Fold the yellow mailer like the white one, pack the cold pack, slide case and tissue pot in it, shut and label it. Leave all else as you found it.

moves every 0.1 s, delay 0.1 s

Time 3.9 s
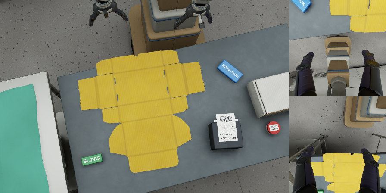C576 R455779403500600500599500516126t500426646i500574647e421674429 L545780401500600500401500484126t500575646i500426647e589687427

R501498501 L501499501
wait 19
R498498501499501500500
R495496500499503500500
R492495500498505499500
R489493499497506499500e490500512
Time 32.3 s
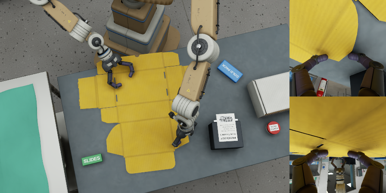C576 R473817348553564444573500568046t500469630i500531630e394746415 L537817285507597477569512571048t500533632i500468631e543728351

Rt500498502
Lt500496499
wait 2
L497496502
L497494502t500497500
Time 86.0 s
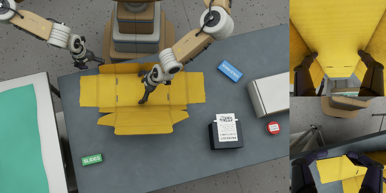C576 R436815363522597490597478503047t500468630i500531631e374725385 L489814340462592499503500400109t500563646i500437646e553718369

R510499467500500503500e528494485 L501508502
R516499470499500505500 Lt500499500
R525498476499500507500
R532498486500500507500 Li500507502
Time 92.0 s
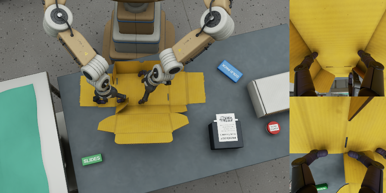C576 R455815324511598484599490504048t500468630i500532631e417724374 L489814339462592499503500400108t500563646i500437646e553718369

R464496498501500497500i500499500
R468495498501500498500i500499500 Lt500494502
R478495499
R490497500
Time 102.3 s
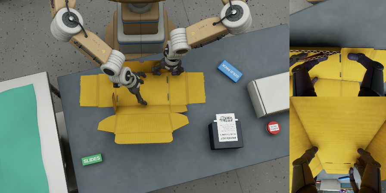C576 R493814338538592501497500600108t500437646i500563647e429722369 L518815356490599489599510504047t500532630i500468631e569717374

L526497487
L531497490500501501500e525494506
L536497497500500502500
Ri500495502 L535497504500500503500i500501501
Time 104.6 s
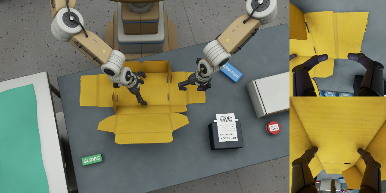C576 R493814338538593501497500600108t500437646i500563647e429722369 L545804329484598486599517503047t500532630i500469631e583710378

L503493445495499503500
L503511453494499504500
L499526471495499503500
L496531491
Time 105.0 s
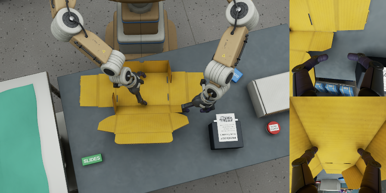C576 R493814338538592501497500600108t500437646i500563647e429722369 L546803309479596482598522503047t500532630i500469631e571716374

L498525509500500500500
Ri500492502 L502515522502500499500
L501508532502500498500
L496503538502500497500e529487505
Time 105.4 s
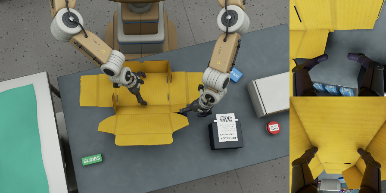C576 R493814338538592501497500600108t500437646i500563647e429722369 L545813310479596481597522504047t500532630i500468631e570723374

L487499535501501495500i500500499
L477499531501501494500
L468500520501501494500
L464500509501500494500
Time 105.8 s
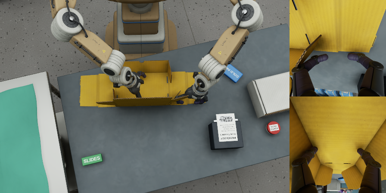C576 R493814338538593501497500600108t500437646i500562647e428722369 L540814324485597483599516504046t500532630i500469630e578718376

L461500499
L463501491500500498500
L469501488
L478500489
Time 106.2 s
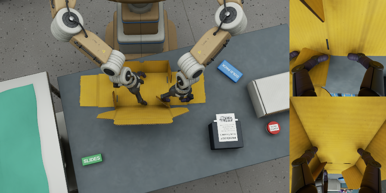C576 R493814338538592501497500600108t500437646i500562647e429722369 L525815324490598484599511504046t500532630i500469630e563720373

L489500494i500498501
Ri500492502 L497500498
hold
L501499501
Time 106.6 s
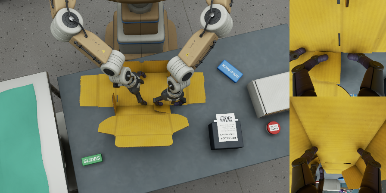C576 R493814338538592501497500600108t500437646i500562647e429722369 L519815321490598484599510504046t500532630i500469630e554722373

Rt500502501 L506498505i500498501
L513498509
L524497512
L533497512
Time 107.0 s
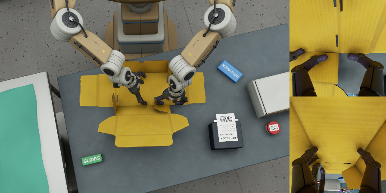C576 R493814338538592501497500600108t500437646i500562647e429722369 L522815322490598484599510504048t500532630i500468631e558721373

L537497506500500502500
Rt500502500 L538497500500500503500i500501500e533495506
L535496499501500503500e526494506
Ri500491502 L528495500
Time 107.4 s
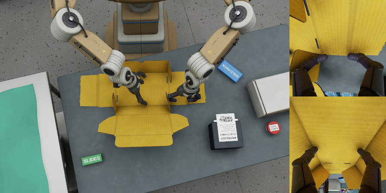C576 R493814338538592501497500600108t500437646i500562647e428722369 L537814325488598483599513504048t500532630i500467631e574718375

L516496500
Rt500502501
L500498501
hold
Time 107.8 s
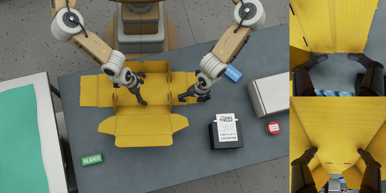C576 R493814338538592502497500600109t500437646i500562646e429722369 L545813325487598484599514504047t500532630i500468631e580717376

hold
Rt500503501 L503499504500496500500
L506498508501490500500
L510496513502484500500
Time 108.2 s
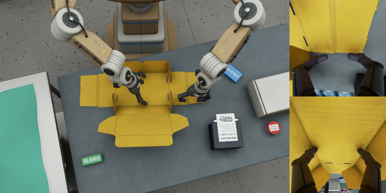C576 R493814338538592501497500600109t500437646i500562646e429722369 L545813325487598484599514506047t500532630i500468631e581717377

L512495516503480500500
L514495517503478500500
L515496518502477500500
L514496518502477500500
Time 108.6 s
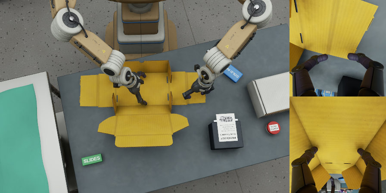C576 R493814338538592501497500600109t500437646i500562646e429722369 L551811331491598484593514534047t500532630i500468631e587716379

Ri500490502 L514495517502478500500
L511495514502482500500e509497505
L507497510501488500500e505496503
L503498506501494500500
